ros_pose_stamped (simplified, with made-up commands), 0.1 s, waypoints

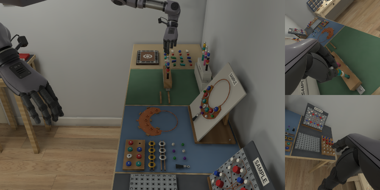R 430 -399 373, 0 0 -100, 100 0 0, 96, tips 15 -12 123, 26 105 124, 5 106 125, -16 106 122, -40 102 103. L 368 542 158, 0 0 -100, -27 96 0, 3, tips 13 -37 123, 21 -52 124, 5 -58 126, -12 -43 55, -28 -40 51. Base. Camera 942 -742 777, -42 72 -55, 87 49 -1
right_pose: {position: {x: 0.4302, y: -0.3995, z: 0.3734}, orientation: {x: -0.707, y: -0.707, z: 0.000, w: 0.000}}
right_gripper: {position: 0.0960}
right_thumb: {thumb_x: 0.0150, thumb_y: -0.0120, thumb_z: 0.1231}
right_index: {index_x: 0.0259, index_y: 0.1054, index_z: 0.1244}
right_middle: {middle_x: 0.0050, middle_y: 0.1063, middle_z: 0.1253}
right_ring: {ring_x: -0.0161, ring_y: 0.1062, ring_z: 0.1217}
right_little: {little_x: -0.0397, little_y: 0.1020, little_z: 0.1032}
left_pose: {position: {x: 0.3680, y: 0.5418, z: 0.1576}, orientation: {x: -0.136, y: 0.991, z: -0.002, w: 0.001}}
left_gripper: {position: 0.0029}
left_thumb: {thumb_x: 0.0133, thumb_y: -0.0373, thumb_z: 0.1235}
left_index: {index_x: 0.0209, index_y: -0.0521, index_z: 0.1240}
left_middle: {middle_x: 0.0050, middle_y: -0.0584, middle_z: 0.1260}
left_ring: {ring_x: -0.0118, ring_y: -0.0428, ring_z: 0.0553}
left_little: {little_x: -0.0277, little_y: -0.0400, little_z: 0.0508}
base: {forward: 0.0000, left: 0.0000, turn_left: 0.000}

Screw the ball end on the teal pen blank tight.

right_pose: {position: {x: 0.4306, y: -0.3994, z: 0.3727}, orientation: {x: -0.707, y: -0.707, z: 0.000, w: 0.000}}
left_pose: {position: {x: 0.3681, y: 0.5421, z: 0.1582}, orientation: {x: -0.221, y: 0.975, z: -0.002, w: 0.002}}
left_gripper: {position: 0.0000}
left_thumb: {thumb_x: 0.0124, thumb_y: -0.0453, thumb_z: 0.1215}
left_index: {index_x: 0.0209, index_y: -0.0531, index_z: 0.1252}
left_middle: {middle_x: 0.0050, middle_y: -0.0505, middle_z: 0.1230}
left_ring: {ring_x: -0.0115, ring_y: -0.0419, ring_z: 0.0559}
left_little: {little_x: -0.0274, little_y: -0.0396, little_z: 0.0509}
base: {forward: -0.0002, left: 0.0002, turn_left: 0.000}
